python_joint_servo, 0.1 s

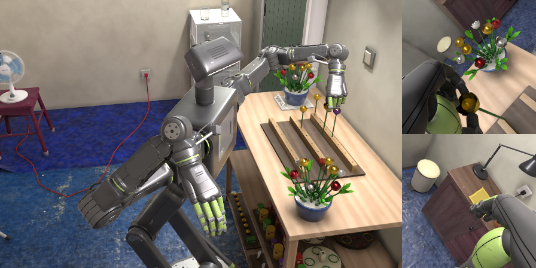R joints 92 112 -33 129 -82 113 -132, 200 -459 434, -1 -1 -100, 82 -57 0, 96, tips 15 -12 123, 21 106 124, 4 106 125, -13 107 122, -28 104 102. L joints 120 76 -103 91 127 -90 -57, 404 374 334, -4 6 -100, -23 97 7, 16, tips 17 -24 106, 18 -66 108, 6 -44 71, -10 -40 63, -21 -39 57. Torso joints 449. Base. Camera 472 -1177 1149, -31 79 -53, 93 36 -2
right.servo_j([1.600, 1.962, -0.568, 2.244, -1.431, 1.968, -2.312])
right.gripper.move(0.096)
right.move_thumb(0.015, -0.012, 0.123)
right.move_index(0.021, 0.106, 0.124)
right.move_middle(0.004, 0.106, 0.125)
right.move_ring(-0.013, 0.107, 0.122)
right.move_little(-0.028, 0.104, 0.102)
left.servo_j([2.096, 1.320, -1.798, 1.582, 2.215, -1.571, -0.993])
left.gripper.move(0.016)
left.move_thumb(0.017, -0.024, 0.106)
left.move_index(0.018, -0.066, 0.108)
left.move_middle(0.006, -0.044, 0.071)
left.move_ring(-0.010, -0.040, 0.063)
left.move_little(-0.021, -0.039, 0.057)
torso.move(0.449)
base.move(0.000, 0.000, 0.000)

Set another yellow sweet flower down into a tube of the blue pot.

right.servo_j([1.600, 1.963, -0.569, 2.244, -1.430, 1.967, -2.312])
left.servo_j([2.096, 1.232, -1.752, 1.637, 2.220, -1.532, -0.852])
left.gripper.move(0.014)
left.move_thumb(0.018, -0.026, 0.106)
left.move_index(0.018, -0.065, 0.107)
